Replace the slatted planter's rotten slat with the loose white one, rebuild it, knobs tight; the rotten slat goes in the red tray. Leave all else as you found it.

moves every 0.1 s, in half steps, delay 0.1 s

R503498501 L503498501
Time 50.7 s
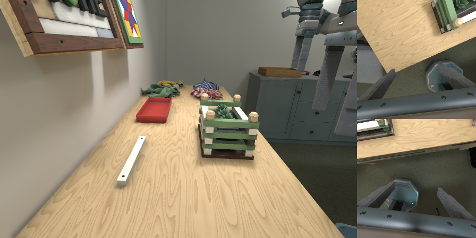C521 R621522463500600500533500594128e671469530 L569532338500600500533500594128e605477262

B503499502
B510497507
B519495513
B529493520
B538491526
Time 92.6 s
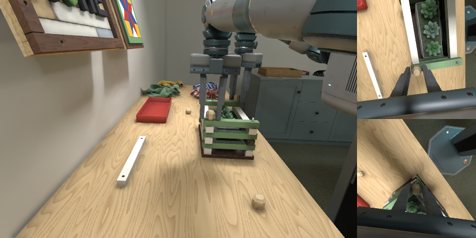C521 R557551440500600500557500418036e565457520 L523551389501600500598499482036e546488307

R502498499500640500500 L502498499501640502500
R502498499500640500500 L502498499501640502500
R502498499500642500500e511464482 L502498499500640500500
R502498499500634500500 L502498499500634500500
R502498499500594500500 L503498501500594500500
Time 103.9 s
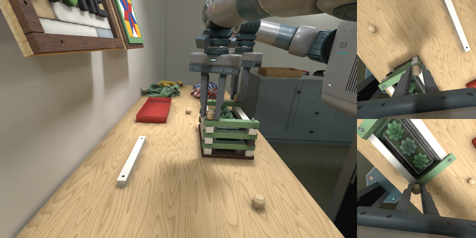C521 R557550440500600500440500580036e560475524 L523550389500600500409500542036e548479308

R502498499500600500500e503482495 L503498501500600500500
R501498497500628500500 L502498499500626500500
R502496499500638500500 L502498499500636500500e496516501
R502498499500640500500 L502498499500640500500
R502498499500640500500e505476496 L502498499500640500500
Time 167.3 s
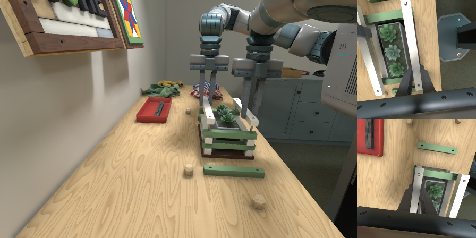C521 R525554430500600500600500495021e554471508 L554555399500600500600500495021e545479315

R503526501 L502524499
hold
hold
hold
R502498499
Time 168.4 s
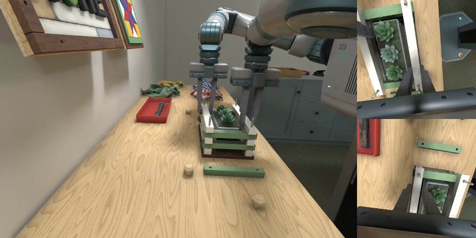C521 R525560430500600500600500495032e553474508 L554560399500600500600500495031e544483315

hold
R502488499 L502488499
R502466499 L502466499e506476498
R502442499 L504444501e509460495
R503426501 L504428501
R507428515500480500500e516466512 L492430488500480500500
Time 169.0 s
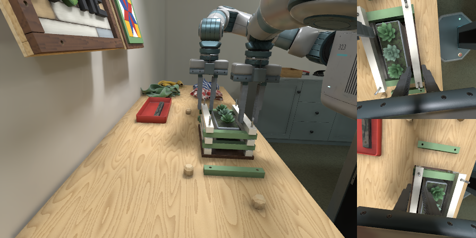C521 R525556430500600500600500495032e553472508 L554556399500600500600500496032e545479315

R512444540500446500500e524480538 L471444461500446500500
R518464572500426500500 L450464434500424500500
R525480595500424500500 L434480414500422500500
R529496608500422500500 L426494404500424500500
R531512612502410499500 L422506398500418500500
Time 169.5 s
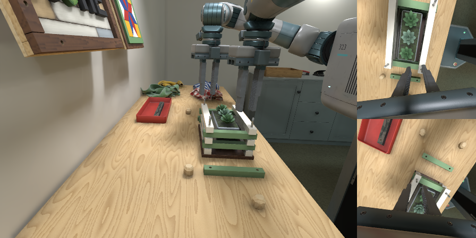C521 R527545440500600499595500530032e560468519 L547545389500600500595500531032e551473305

R528536604502396499500e548548588 L426526404498408501500e534518429
R525562588502388499500e540558574 L433554412498398501500e528528441
R519586567502392499500e527564554 L444580427498394501500e516540457
R514604546502400499500e513570536 L460604445498396501500e506552471
R508602527500416500500e502566518 L475608466500410500500
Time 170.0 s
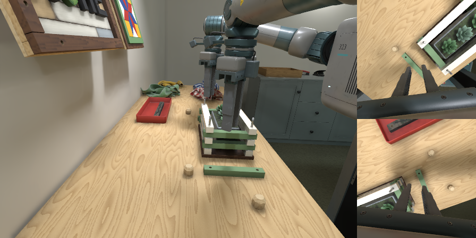C521 R532554461500600500550500587032e569478537 L531553369501600500553500585032e559478289

R507588515500434500500e496556508 L488596481501430502500
R504562507500456500500e494540500 L496568493501452502500
R505532503e495520497 L501538497
R502510499501492502500
R502500499
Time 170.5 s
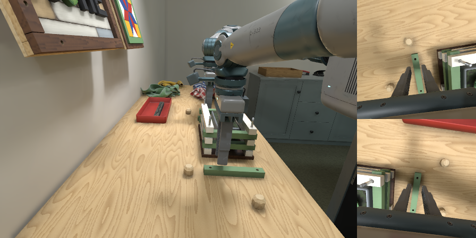C521 R533571465501600500506500600032e570489540 L528571365500600500506500600032e558487287

hold
hold
R502524499500500500508 L503522501498500501508
R500546500 L503544501
R502554499 L502554499
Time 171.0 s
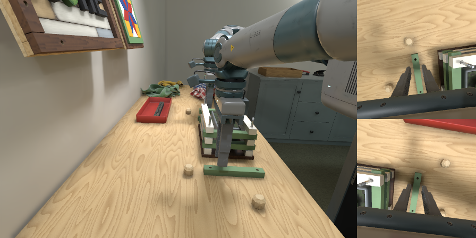C521 R533572465500600500505500600034e570489540 L528572365500600500505500600040e558488287

R500544500 L502544499
R501526497 L502526499
hold
hold
hold
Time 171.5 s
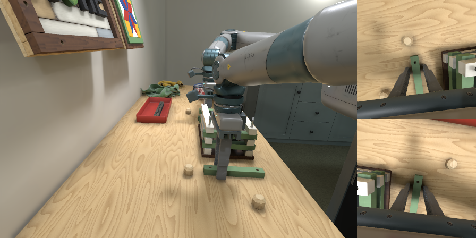C521 R533581465500600500505500600040e568494540 L528581365500600500505500600040e557493288

R503498501500500500472 L502498499500500500472
hold
hold
hold
R502492499 L502492499
R502466499 L502466499
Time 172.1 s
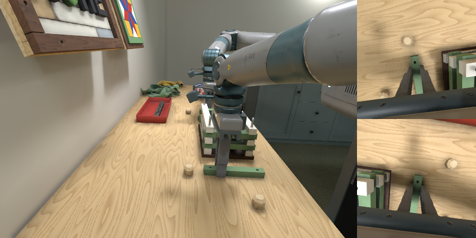C521 R533581465500600500505500600021e569494540 L528581365500600500505500600021e557493288

R502434499 L503434501
R501402497e506446500 L503402501e508446500
R503386495e507436496 L504386505e508440500
R501376489 L503378510e508434506
R501376483 L503378518e503438516
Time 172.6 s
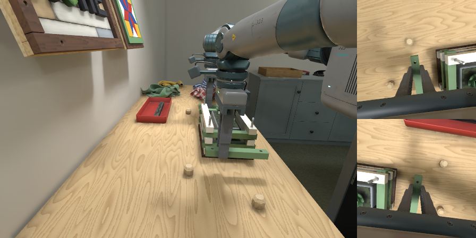C521 R533564464500600500505500600021e570486540 L528564365500600500505500600021e559485287

R500382466 L504382532e496436528
R499392448 L505392551e488440543
R497424421 L505422578e473452567
R495458403 L507458596e460470586
R493492404 L507492596e459484584
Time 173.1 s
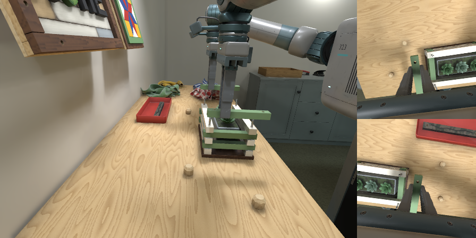C521 R533542454500600500505500600021e568473533 L529542376500600500505500600021e558471294

R494512420 L506514580
R499514450 L505516549
L505508524
hold
hold
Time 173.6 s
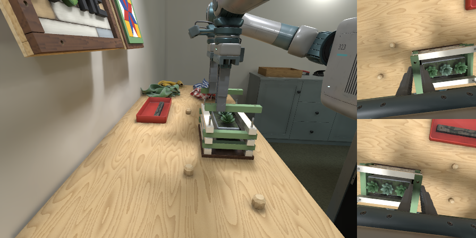C521 R532544441500600500505500600021e560471521 L529544388500600499505501600021e551469307

R502500499
hold
hold
R500510500 L501510497
R500522500 L501522497
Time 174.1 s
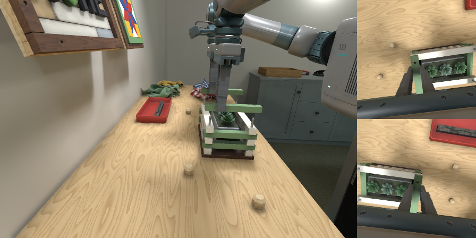C521 R531544441500600500505500600021e560471521 L529544389500600500505500600021e551470307

R500528500500498500500 L502528499
R502526499 L502526499
R502522499 L502522499
R502518499 L502518499
R504514501 L504512501
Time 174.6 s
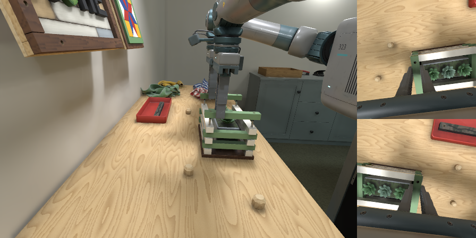C521 R531549441500600500504500600021e559474521 L529550388500600500505500600021e550473307

R506506500 L506506500
R502502499 L502502499
R494500502 L496500501
R495498504500498500500 L497500503502496499500
R500498506 L502500506
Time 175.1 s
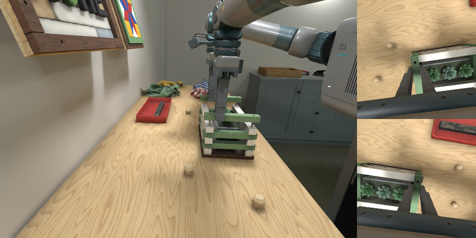C521 R531551441501600500504500600021e558476521 L529551388500600500505500600021e550474307

R502500499501502502500 L502500499501500502500
R502500493501504502500 L502500493501504502500
R502502493 L502502493
R502504499500500500500 L502504499500500500500
hold
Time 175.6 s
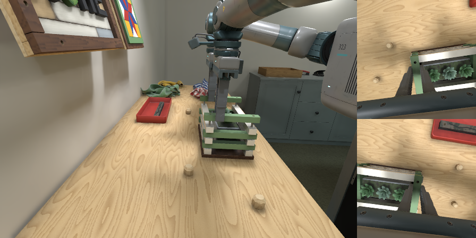C521 R531551441500600500505500600021e558476521 L529551388500600501505499600021e550474306

L503502501
hold
hold
R502512499 L502512499
R502524499 L502522499
R502524499 L502522499
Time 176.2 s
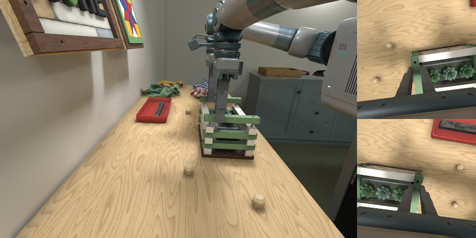C521 R531552441500600500505500600021e558477521 L529553388500600500505500600021e550475306

hold
hold
hold
R502498499501500502511 L502500499500500500511
hold
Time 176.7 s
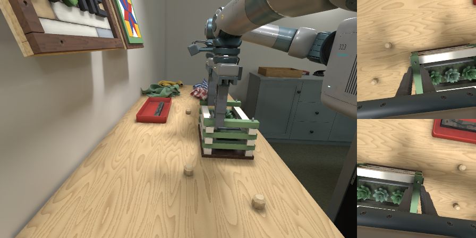C521 R531556441500600500505500600021e558479521 L529556388500600500505500600021e549477307

hold
hold
hold
hold
R502492499 L502492499
R502466499e504480499 L502466499
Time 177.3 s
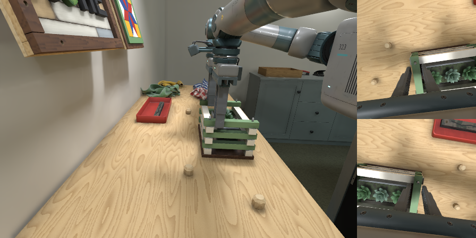C521 R531556441500600500505500600032e558479521 L529556388500600500505500600032e549477306

R506440506500498500500e512464505 L499438496500498500500
R521434535500492500500 L485434479500484500500
R541450571500486500500 L467448460500468500500
R555472598500484500500 L451470442500464500500e521486466
R561486609500486500500 L443484436500468500500e518498465
